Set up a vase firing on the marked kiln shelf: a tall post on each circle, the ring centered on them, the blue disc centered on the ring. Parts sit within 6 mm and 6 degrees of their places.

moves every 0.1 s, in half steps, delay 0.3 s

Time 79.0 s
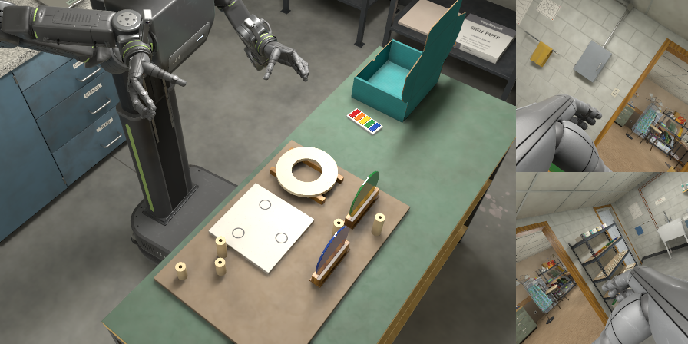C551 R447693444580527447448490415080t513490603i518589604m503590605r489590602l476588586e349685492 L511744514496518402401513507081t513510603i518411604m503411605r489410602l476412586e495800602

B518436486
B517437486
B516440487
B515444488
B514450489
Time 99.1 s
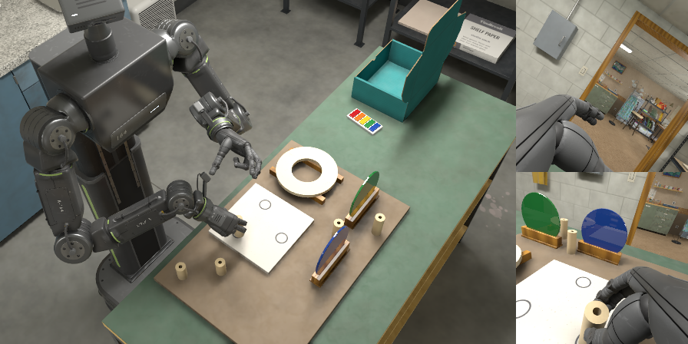C551 R479821457532587537579497439021t513520604i521555606m505554605r491536547l482535543e376803434 L482745442486520403402513517075t513505605i520420606m505416605r491466556l482467550e477799535

R496492501t500495500i500507500m500508500r500500501l500500501 L586576525544496498500t500493500i500505500m500504500r500500499l500500499e551468554
R494482497t500490500i500511500m500512500r500499504l501498502 L588578525544494498500t500497500i500501500m500502500r501500500l500501500e551466548
R491468489t500485500i500515500m500516500r500499503l500498504 L588580525544494498500t500494500i500502500m500503500l500500499
R489454481t500490500r500499506l500499503 L590580523544494496500t500502500i500499500m500499500l500500501
R496436468r500499504l500500502 L590580523546496498500
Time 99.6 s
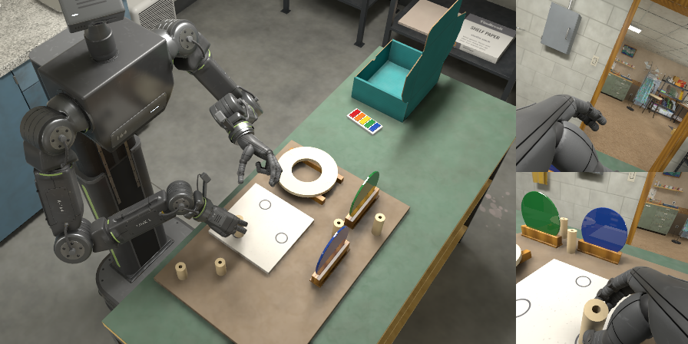C551 R479821457532587537579498439031t512516604i521560606m505560605r491535548l482535543e376803434 L498760446489545412402510518056t513495605i520426606m505426605r491466555l482467550e486794546

R504426457502500500500r500499504l501500501 L587580521546496498500m500499500r499500500
R520422441i499501500r500500502l500500501 L588580523546496498500
R533422429504500497500l500500501 L587580521544496496500e539460507
R547430415504500497500l500500501e550452433 L589580521544494496500e543452504
R555438408506502497500l501499502e549440425 L589580521544494496500e540456495
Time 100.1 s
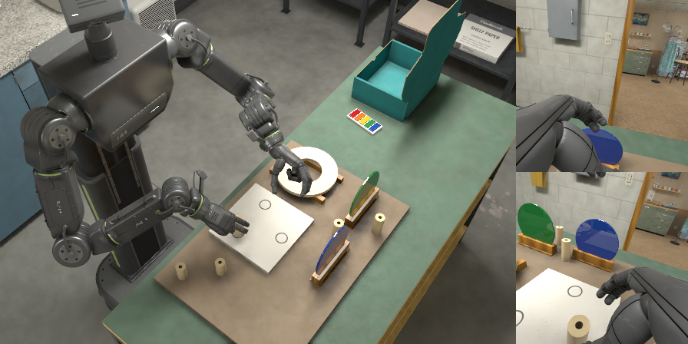C551 R479810451532587538579498439056t512504604i521573606m505574605r492533555l482533547e379800427 L518779451492572431402505517057t513495605i520426606m505425605r492466555l482467551e494787551

R561446399506502497500l500500501e547440431 L588580523546494496500
R563452395505502495500l500500502e546448448 L585580521544496496500
R563460393505502495500 L579572520540496497500
R563472395505502495500 L569564517536496497500
R558486402505502495500 L552548513528496498500
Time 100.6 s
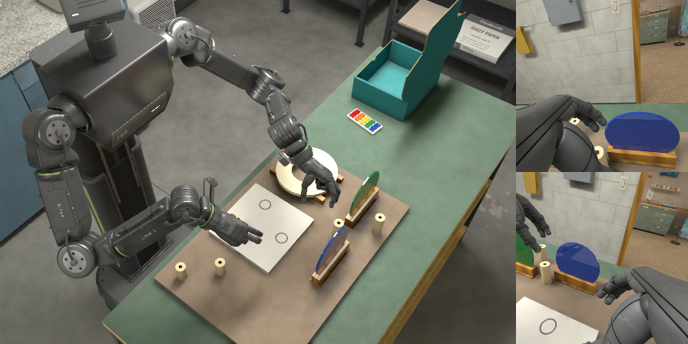C551 R490796432533585541579499438057t512504604i520574606m505574605r492534555l482533549e390789414 L537797456495590458401502515057t513495605i520426606m505425605r491466555l482467551e501780550

R551498413506502497500 L534534510520498499500
R538506435 L517516504
R524510454502502498500
R511508478
R503504492
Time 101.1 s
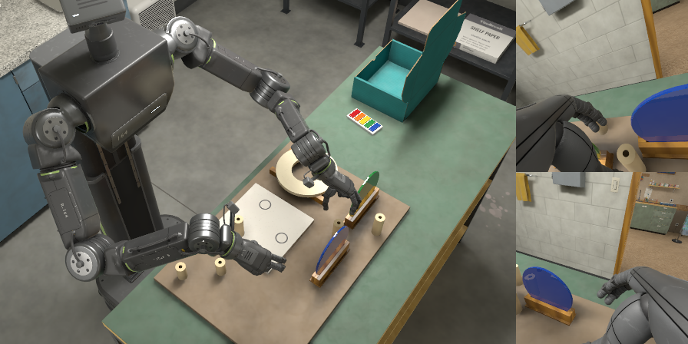C551 R503792411535582545578500438057t512504604i520574606m505574605r492534555l482533550e399781410 L550810460497598479401499513057t513495605i520426606m505425605r491466555l482467551e503777544

hold
L498498502
hold
R498500502 L498500500t500498500i500501500m500503500
L498506498t500495500i500504500m500505500
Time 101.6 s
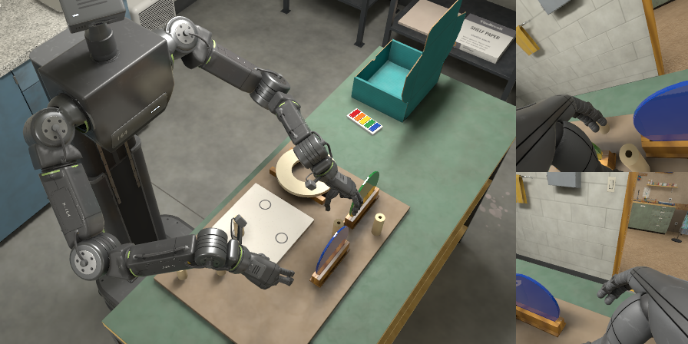C551 R506793407536582545578500437057t512504604i520574606m505574605r492534555l482533550e400781410 L550810460497598479401499513057t513495605i520426606m505425605r491466555l482467551e503777544

L497516496500500498500m500505500
L497534492t500496500i500504500m500505500
L495548491t500496500i500504500m500505500
L494558489t500496500i500504500m500505500
L496556488t500496500i500504500m500505500
L497546490t500496500i500505500m500505500
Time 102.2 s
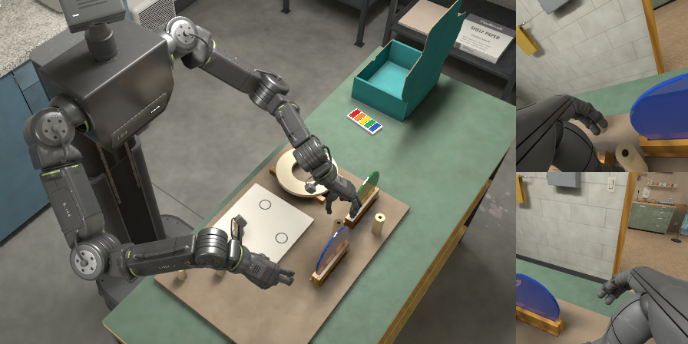C551 R506793407536582544578500437057t512504604i520574606m505574605r492534555l482533550e400781410 L550815459497598479401500513046t513490605i520431606m505432605r491466555l482467551e501779543

L497532494t500496500i500505500m500505500
Lt500496500i500506500m500505500
Lt500496500i500506500m500505500
L498500500t500496500i500506500m500505500
Lt500495500i500506500m500505500
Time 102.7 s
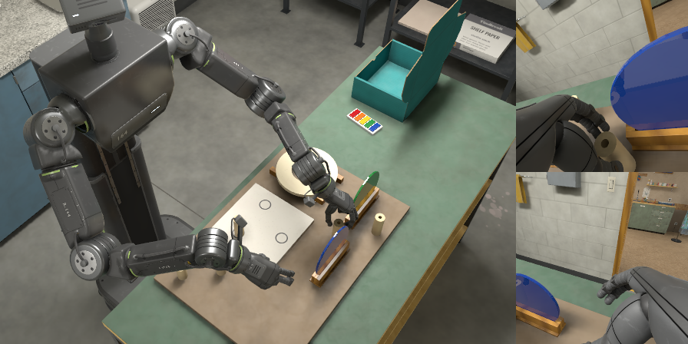C551 R506794407536582544578500437057t512504604i520574606m505574605r492534555l482533550e400781410 L550824457497598479401500513032t513484605i520438606m505440605r491466555l482467551e499782540

Lt500495500i500506500m500505500
Lt499500500i500506500m500501500
Lt500497499i500502499m500502499l500500499
Lt500491498i499503498m500503498r500500499
Lt501488497m500504498r500500497l501500498
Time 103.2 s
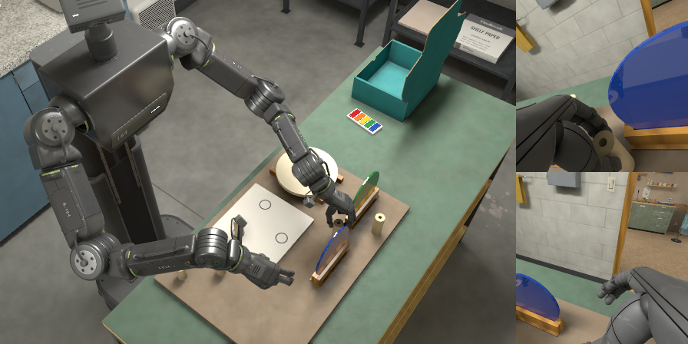C551 R506794407536582544578500437057t512504604i520574606m505574605r492534555l482533550e400781410 L550824457498598479401500513023t513481605i520446606m505446606r491466555l482467551e499782540

L496498503i499504499l501500498
Lt501491498
Li500505499r500500498l501500498
L498496502m500505499r500500498
hold
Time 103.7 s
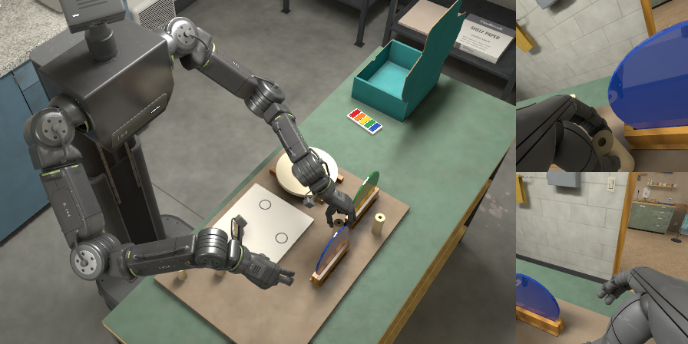C551 R506794407536582544578500437057t512504604i520574606m505574605r492534555l482533550e400781410 L550825457498598479401500513021t513479604i520445605m505445605r491466553l482467548e499782540

Lr500500498l500500498
hold
L496494503
L496488503m500505498r500499498l500499498
L491476505500502500500
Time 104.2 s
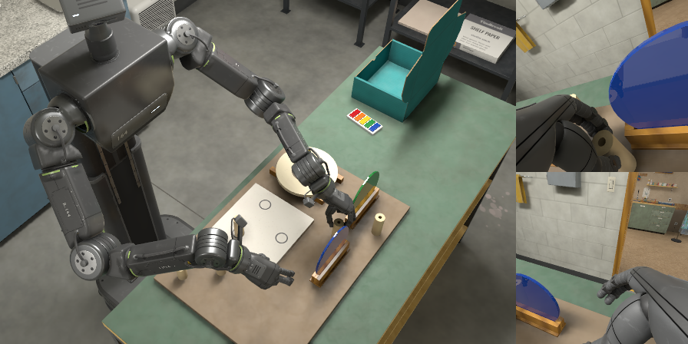C551 R506794407536582544578500437057t512504604i520574606m505574605r492534555l482533550e400781410 L550824457498598479401500513021t513479604i520446605m505445606r492467550l482467546e499782540

L481464509500506500500
L464456519500512500500e511490535
L444452532500518500500t500490498i499505499m500506498r500499499l500499499e509490553
L423456542500526500500t500489498i499506499e505490572
L406464551500532500500t500488497i499506498m500507497e499492583
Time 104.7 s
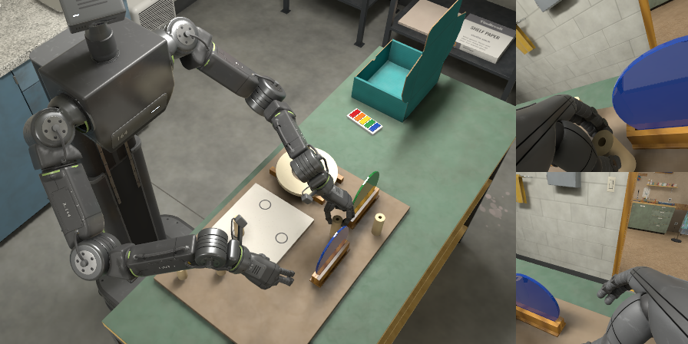C551 R506794407536582545578500437057t512504604i520574606m505574605r492534555l482533550e400781410 L547819458497598479401500516021t513479604i520446605m505446606r492466548l482466544e500781543

L394474556500536500500r500499499e493490588
L389482559500538502500e492486590
L385488559500540502500t501487497
L385492559500540502500
L388500557500540502500
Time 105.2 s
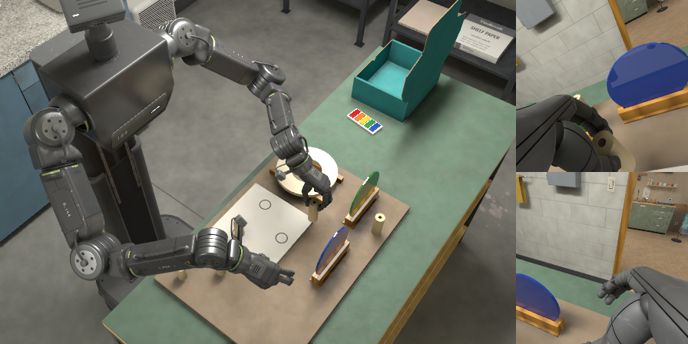C551 R506793407536582545578500437057t512504604i520574606m505574605r492534555l482533550e400781410 L528812468494598480407501537021t513480604i520447605m506446605r492464547l482465543e499779561

R498498500 L394508554502536502500
L409518546502532502500
L428526538500524502500
L453528524500516502500
L474526514500510502500
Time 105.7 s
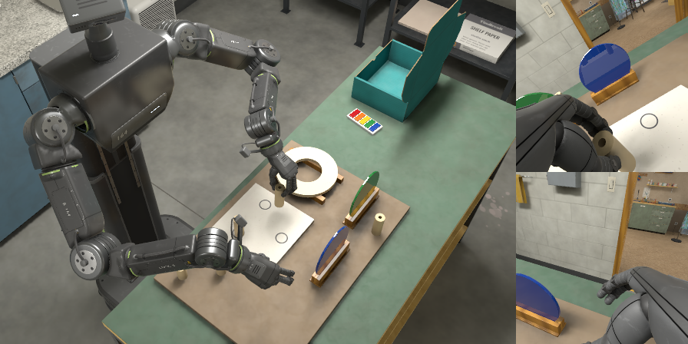C551 R506793407536582545578500437057t512504604i520574606m505574605r492534555l482533550e400781410 L506813480488598483420501560020t513480604i520447605m506446605r492464547l482465543e496775578

L487518506
hold
hold
hold
hold
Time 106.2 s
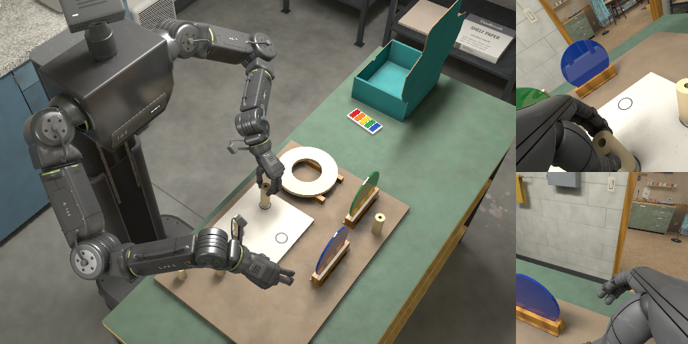C551 R506793407536582544578500437057t512504604i520574606m505574605r492534555l482533550e400781410 L500818483486598484425500567020t513480604i520447605m506446605r492464547l482465543e494774582

L498504500502500498500
L498512500
L496516501503500496500
L496516501
hold
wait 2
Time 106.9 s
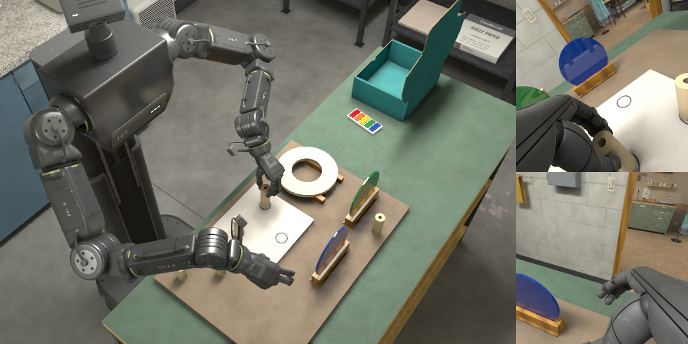C551 R506793407536582544578500437057t512504604i520574606m505574605r492534555l482533550e400781410 L500820483488598486425500567020t513480604i520447605m506446605r492464547l482465543e493776581

hold
L498500500t501493499i499503500m500503499
L498502500t500501500i500501500m500501500
Li500499500m500499500
Lt500501500i500498500m500498500
Lt500501500i500497500m500497500
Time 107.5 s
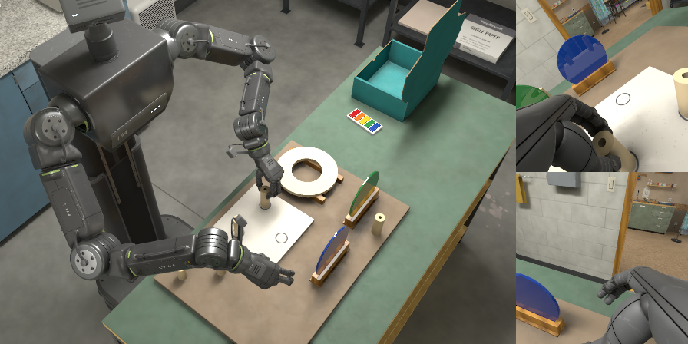C551 R506793407536582544578500437057t512504604i520574606m505574605r492534555l482533550e400781410 L500821483488598486425500567021t514480605i520446606m506446605r492464547l482465543e493776581

L498498500t500502500i500497500m500497500
L498492502t500508500i500491500m500490500r500500502l500501503
L500482502t499512500i500486500m500486500r500501503
L504466503500498500500t499512500i500485500m500485500r500502506l501501505
L510452503r500500504
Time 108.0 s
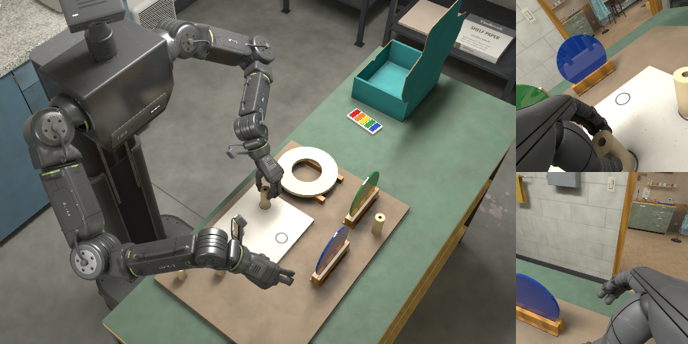C551 R506793407536582544578500437057t512504604i520574606m505574605r492534555l482533550e400781410 L500821483488598486425500567028t513483605i520443605m506442605r492464547l482465543e493776581

L528440498502492500500t500503500r500500502l500500502e525476491
L549438492504488497500r500500502l500500501
L576442480506480497500l500500501
L597448469506474497500e537488445
L610452461506470497500r500500502l500500501e548474435
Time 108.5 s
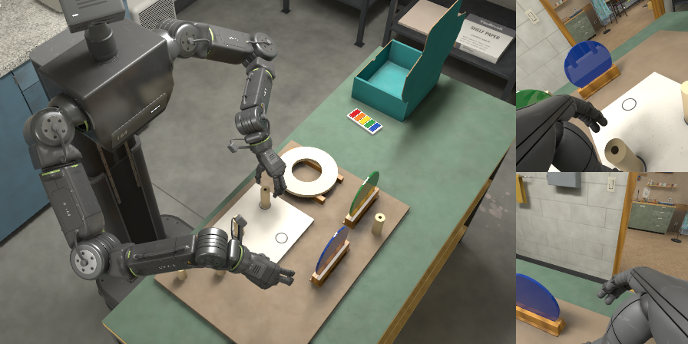C551 R506793407536582544578500437057t512504604i520574606m505574605r492534555l482533550e400781410 L503813483489598486424500565057t513496605i520427606m506426605r492465552l482466548e496772580

L616456459508466497500e557456428
L620460458508466497500e557446426
L620464458510464497500l500501501e554440420
L619476456509462495500e545442415
L619488454509460495500e538444406
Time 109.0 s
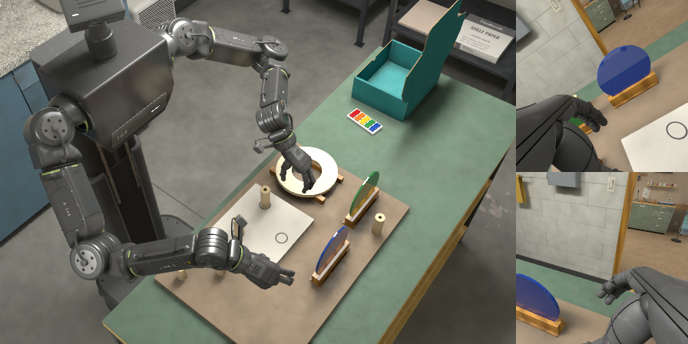C551 R506794407536582544578500437057t512504604i520574606m505574605r492534555l482533550e400781410 L525803476492599489412498548057t513495605i520427606m506426605r492466555l482466549e506766567

L619504454509458495500e531446397
L619516454509456495500e523448384
L619524456509458493500e510460380
L618528462509464493500e496478375
L608534474507472493500e483496385
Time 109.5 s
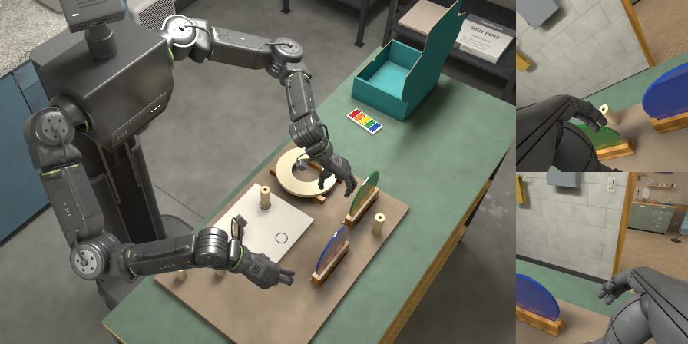C551 R506794407536582544578500437057t512504604i520574606m505574605r492534555l482533550e400781410 L551800467496600495402497521057t513495605i520426606m506426605r492466555l482467550e514754547

L593536484505480495500
L566534495
L542526500
L521518503
hold
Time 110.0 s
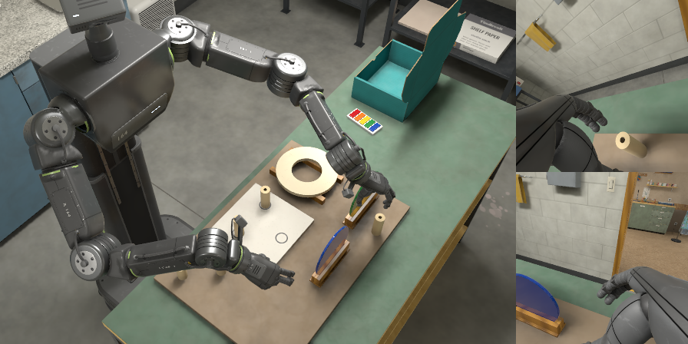C551 R506794407536582544578500437057t512504604i520574606m505574605r492534555l482533550e400781410 L575806460499600500400499498057t513495605i520426606m506426605r492466555l482467550e512751524

hold
hold
hold
hold
hold
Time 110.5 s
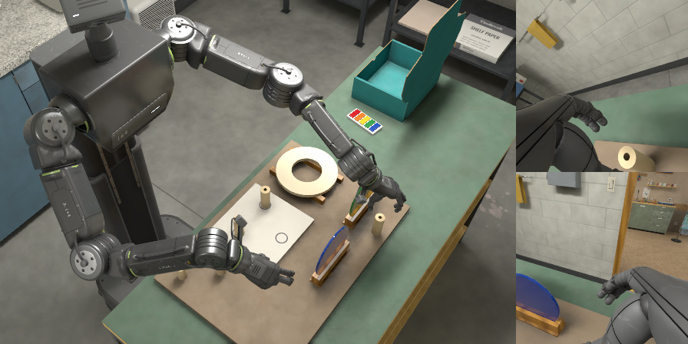C551 R506793407536582544578500437057t512504604i520574606m505574605r492534555l482533550e400781410 L579809460500600500400500497057t513495605i520426606m506426605r492466555l482467550e511752521

hold
hold
L496498503
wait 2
L496506503t500496500i499504500m499505500
L497516504
L497536504i500504500m500505500
L497550504t500496500i500505500m500505500
L494558503m500505500
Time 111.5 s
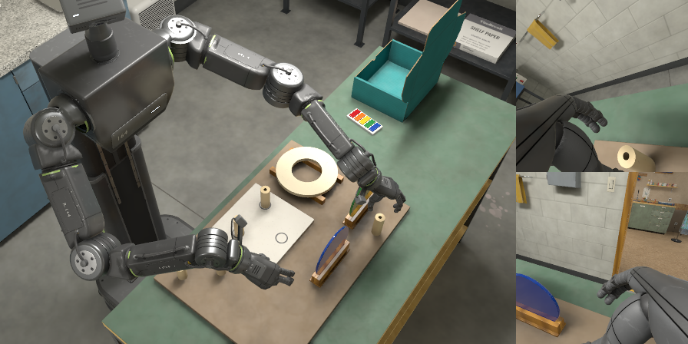C551 R506793407536582544578500437057t512504604i520574606m505574605r492534555l482533550e400781410 L579811461500600500400500498051t513493605i520429606m505429605r492466555l482467550e511753521

L494556503498500498500t500496500i500505500m500505500
L496546501t500496500i500505500m500505500
L496532503t500496500i500505500m500505500
L496516503t500496500i500506500m500505500
Lt500496500i500506500m500506500
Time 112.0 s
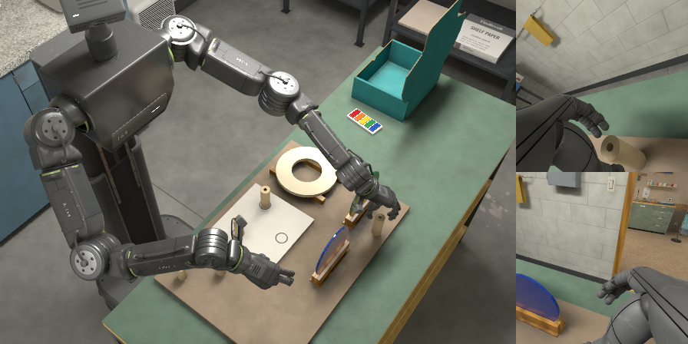C551 R506793407536582544578500437057t512504604i520574606m505574605r492534555l482533550e400781410 L579822461500600500400500498039t513488605i520436606m505437605r492466555l482467550e507758517

Lt500495500i500506500m500506500
Lt500495500i500506500m500506500
Lt500494500i500506500m500506500
Lt500494500i500506500m500506500
Lt500496499i500502499m500502499
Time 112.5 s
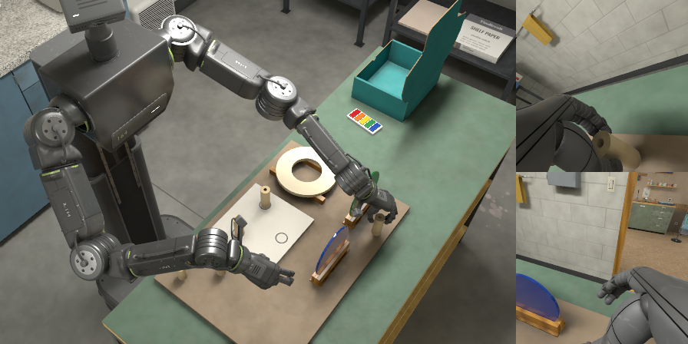C551 R506793407536582544578500437057t512504604i520574606m505574605r492534555l482533550e400781410 L579825461500600500400500497024t513482605i520445606m505445606r492466555l482467550e506759516

L496496503t501491498i499504498m500503498r500500499l501500499
L496490503t501486496i499505498m500504497r500500497l501500498
L494480501500502500500t501486496i499507498m500505497
L486464500500506500500l501500498
L473448497500512500500t501488497r500500498l501500498
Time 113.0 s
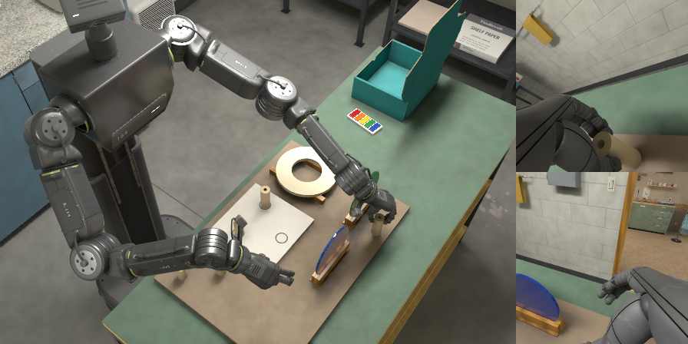C551 R506794407536582545578500437057t512504604i520574606m505574605r492534555l482533550e400781410 L579824461500600500400500498020t513480605i520446605m505447605r492466554l482467549e507759516

L455430494500520500500r500500498e531474565
L436420490500528500500e532468572
L420418488500536502500r500500498l500500498
L411424485500542502500
L405442486500546502500
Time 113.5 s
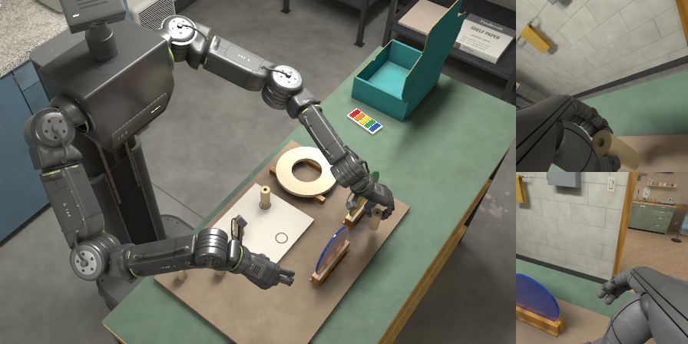C551 R506793407536582545578500437057t512504604i520574606m505574605r492534555l482533550e400781410 L573813459501600500400501508020t513479604i521446606m505447605r492466551l483467547e512755527

L402464489500546502500t502488497r499500498l500499498
L400492493500546502500
L400514495500546502500
L401532497500546502500
L399538497500546502500r500499499l500499499e497512527
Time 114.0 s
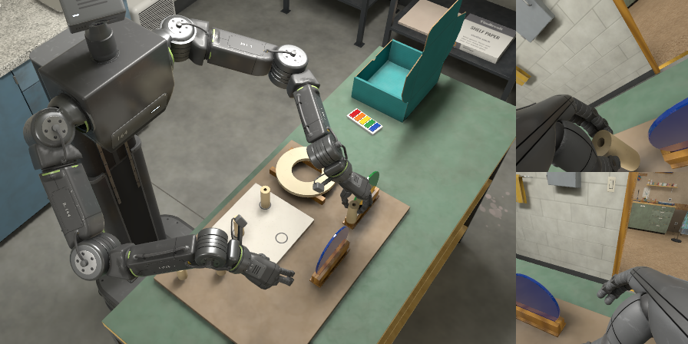C551 R506793407536582545578500437057t512504604i520574606m505574605r492534555l482533550e400781410 L554803457501600500408501538020t513479604i521446606m505447605r492466549l482466544e515751540

L399538497500546502500
L399534497500546502500
L399526495500546502500
L400520493500544500500
L404516492500542500500r500499499
